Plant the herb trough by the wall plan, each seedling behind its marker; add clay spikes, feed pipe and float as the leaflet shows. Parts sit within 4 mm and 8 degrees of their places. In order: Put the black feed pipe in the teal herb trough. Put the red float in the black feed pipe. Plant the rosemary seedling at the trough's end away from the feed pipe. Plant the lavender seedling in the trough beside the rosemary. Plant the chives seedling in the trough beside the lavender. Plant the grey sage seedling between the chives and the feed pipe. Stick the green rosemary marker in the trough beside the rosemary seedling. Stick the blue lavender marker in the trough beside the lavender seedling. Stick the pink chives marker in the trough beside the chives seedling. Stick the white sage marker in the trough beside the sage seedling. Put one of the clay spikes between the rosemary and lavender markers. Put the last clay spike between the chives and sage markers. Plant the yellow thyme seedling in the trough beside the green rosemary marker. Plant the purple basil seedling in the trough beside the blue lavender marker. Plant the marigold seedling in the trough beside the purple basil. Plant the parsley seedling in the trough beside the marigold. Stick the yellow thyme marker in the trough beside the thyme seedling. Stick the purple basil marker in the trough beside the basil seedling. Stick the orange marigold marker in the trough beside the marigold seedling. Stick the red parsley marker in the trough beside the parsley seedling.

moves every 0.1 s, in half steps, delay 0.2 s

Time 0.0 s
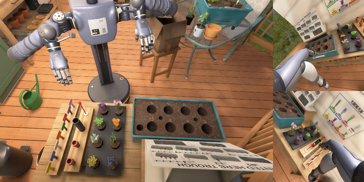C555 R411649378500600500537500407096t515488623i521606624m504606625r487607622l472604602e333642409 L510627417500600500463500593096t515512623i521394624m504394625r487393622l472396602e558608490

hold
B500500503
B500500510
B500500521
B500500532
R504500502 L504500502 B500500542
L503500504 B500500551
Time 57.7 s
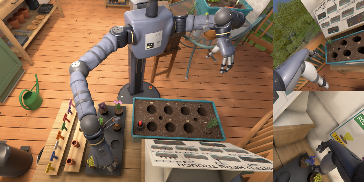C555 R476677278500600500545500411051t515514624i524580625m507579625r490540566l478539560e432633371 L608627386500600500460500592096t515512623i521394624m504394625r487393622l472396602e654608459

R500540500i500501500
R498542500
R500536500
R500526500
R500516500
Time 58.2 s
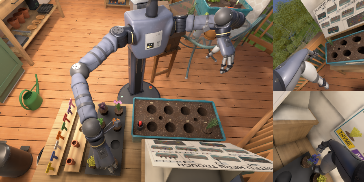C555 R476684278500600500545500411053t515513624i524581625m507581625r490540566l478539560e432636372 L608627386500600500460500592096t515512623i521394624m504394625r487393622l472396602e654608459

hold
hold
hold
Rt500505500i500495500m500495500
hold
Rt500505500i500495500m500495500
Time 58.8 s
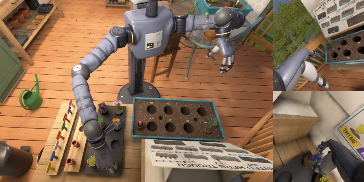C555 R475690278500600500545500411053t515513624i524581625m507581625r490540566l478539560e432638372 L608627386500600500460500592096t515512623i521394624m504394625r487393622l472396602e654608459

Rt500504500i500495500m500495500
Rt500504500i500495500m500495500
Rt500504500i500495500m500495500
Rt500499500i500495500m499500500
Ri500495500
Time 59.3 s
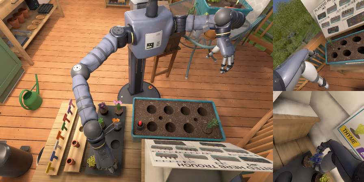C555 R475690278500600500545500411039t515519624i524572625m507574626r490540566l478539560e432638372 L608627386500600500460500592096t515512623i521394624m504394625r487393622l472396602e654608459

Ri500495500
Ri500495500
Rt500502500i500499500m500499500
Rt501509499i499498499m500496499r500500499l501500499
Rt501512499i499497499m500495499r500500497l501500497
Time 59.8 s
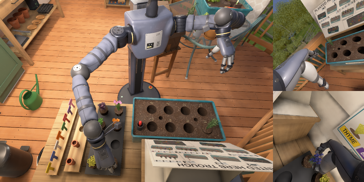C555 R475689278500600500545500411038t515517624i524566626m506574626r490540566l478539560e432638372 L608627386500600500460500592096t515512623i521394624m504394625r487393622l472396602e654608459

Rt501510499i499495499
Rt501510498i499494498m500495498r500500497l501500497
Rt501511498i499492498m500493498r500500497l501500498
Rt501513497l500500498
Rt501515497i499492498m500492498r500500497l500500498
Rm500493498l500500498
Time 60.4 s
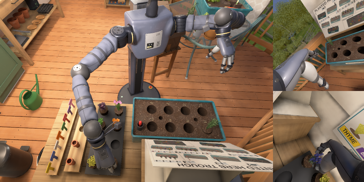C555 R475690278500600500545500411034t515520624i524566625m506572625r490540561l479539556e432638372 L608627386500600500460500592096t515512623i521394624m504394625r487393622l472396602e654608459

R500494500r500501497l500501498
R500482500
R500464500
R500446502r500501498l500501498
R502426502t501515497i499491498m500492498
R502408500t501517497m500491498e503464496
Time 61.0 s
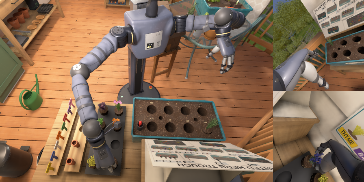C555 R475686278500600500545500411034t515520624i524566625m506572625r490541558l479540553e432637372 L608627386500600500460500592096t515512623i521394624m504394625r487393622l472396602e654608459

R502398500t502519495i498490497r499501499l500501499e509458493
R502392502t502521495i498489497m500490497r499502499e511460496
R503390507e513458494
R507392509
R512398516
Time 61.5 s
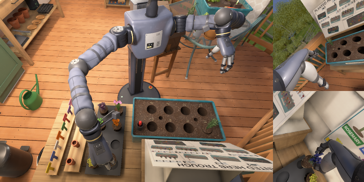C555 R476661278501600500545500411033t514521624i524566625m506572625r490542556l478542551e433627371 L608627386500600500460500592096t515512623i521394624m504394625r487393622l472396602e654608459

R517410525
R523428534
R532450543
R540472555
R549488564e475496517
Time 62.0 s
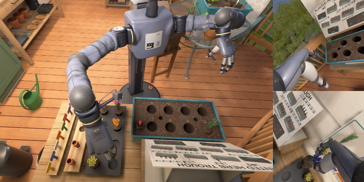C555 R479636283501600500545500411033t514521624i524566625m506572625r490543555l478542550e436618370 L608627386500600500460500592096t515512623i521394624m504394625r487393622l472396602e654608459

R560498574e478496515
R569500577
R577500576
R584502571
R587502564
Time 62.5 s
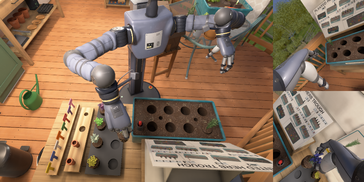C555 R492632299500600500545500411033t514521624i524566625m506572625r490543555l478542550e431617374 L608627386500600500460500592096t515512623i521394624m504394625r487393622l472396602e654608459

R591500556e533486483
R592500548e546480479
R597500543e554482476
R600502537e569482472
R601500527e575478475
